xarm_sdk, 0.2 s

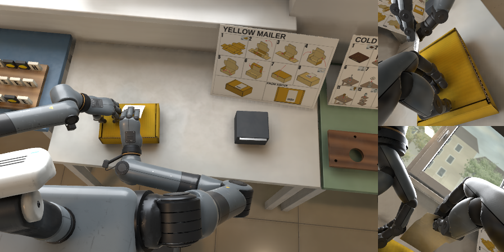R 477 -31 164, 84 4 -54, 54 2 84, 0, tips 16 39 123, 24 51 125, 6 52 125, -13 47 121. L 484 56 85, 0 0 -100, -24 97 -1, 19, tips 17 -29 124, 25 -65 125, 6 -65 125, -14 -66 121. Base. Camera -21 -242 1298, 37 0 -93, 2 -100 1
right.set_servo_cartesian([476.8, -31.4, 164.2, 122.7, -0.4, 92.7])
right.set_gripper_position(0)
right.move_thumb(16.2, 39.0, 123.2)
right.move_index(23.9, 51.5, 125.0)
right.move_middle(5.6, 51.6, 125.0)
right.move_ring(-12.6, 47.2, 120.9)
left.set_servo_cartesian([484.2, 56.2, 85.1, -179.7, 0.2, -166.0])
left.set_gripper_position(172)
left.move_thumb(16.8, -28.8, 124.0)
left.move_index(25.1, -64.9, 124.7)
left.move_middle(5.6, -64.6, 124.8)
left.move_ring(-14.2, -65.6, 121.4)
base.move(0.0, 0.0, 0.0)

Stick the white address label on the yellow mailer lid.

right.set_servo_cartesian([478.4, -32.4, 167.0, 121.9, -0.4, 92.7])
right.move_thumb(18.0, 46.8, 120.9)
right.move_index(23.9, 45.6, 122.9)
right.move_middle(5.6, 47.2, 122.9)
right.move_ring(-13.0, 47.0, 120.9)
left.set_servo_cartesian([484.4, 56.6, 81.6, -179.9, 0.0, -166.1])
left.set_gripper_position(204)
left.move_thumb(15.9, -27.5, 124.5)
left.move_index(25.1, -65.1, 125.1)
left.move_middle(5.6, -69.4, 125.6)
left.move_ring(-14.4, -65.5, 121.4)
